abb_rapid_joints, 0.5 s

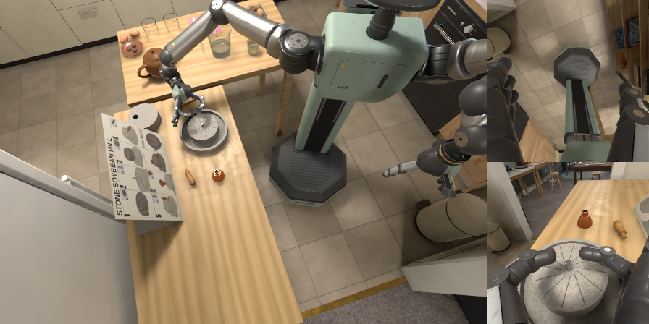R joints 85 126 -115 79 -46 85 107, 198 -618 133, 72 66 -22, 67 -74 -1, 25, tips 0 -22 129, 23 100 132, 0 21 130, -23 101 131. L joints 150 24 -124 107 -71 50 -106, 465 137 340, 0 0 -100, 0 -100 0, 126, tips 0 76 145, 23 -74 147, 0 -74 147, -23 -74 147. Torso joints 728. Base. Camera 802 -284 1065, -40 -10 -91, -15 99 -4
T_ROB_R: MoveAbsJ [85.5,126.4,-115.0,78.6,-46.2,85.2,106.7], vmax, fine, tool0;
T_ROB_R: g_MoveTo 25.3;
T_ROB_R: Set_thumb [0.0,-22.5,129.3];
T_ROB_R: Set_index [23.0,99.6,131.9];
T_ROB_R: Set_middle [0.0,20.5,130.5];
T_ROB_R: Set_ring [-23.0,100.9,130.7];
T_ROB_L: MoveAbsJ [150.2,24.0,-123.9,106.6,-70.9,49.9,-105.6], vmax, fine, tool0;
T_ROB_L: g_MoveTo 126.1;
T_ROB_L: Set_thumb [0.0,75.7,144.9];
T_ROB_L: Set_index [23.0,-74.0,146.6];
T_ROB_L: Set_middle [0.0,-74.0,146.6];
T_ROB_L: Set_ring [-23.0,-74.0,146.6];
Set_torso [727.9];
Set_base [0.0,0.0,0.0];

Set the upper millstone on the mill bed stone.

T_ROB_R: MoveAbsJ [85.7,126.5,-116.3,78.8,-42.9,85.3,108.9], vmax, fine, tool0;
T_ROB_R: g_MoveTo 25.8;
T_ROB_R: Set_thumb [0.0,-22.3,129.4];
T_ROB_R: Set_index [23.0,103.5,127.9];
T_ROB_R: Set_middle [0.0,20.7,130.4];
T_ROB_R: Set_ring [-23.0,102.8,128.9];
T_ROB_L: MoveAbsJ [149.8,24.3,-123.8,107.1,-70.7,49.3,-105.2], vmax, fine, tool0;
Set_torso [744.9];
Set_base [0.0,0.1,0.0];
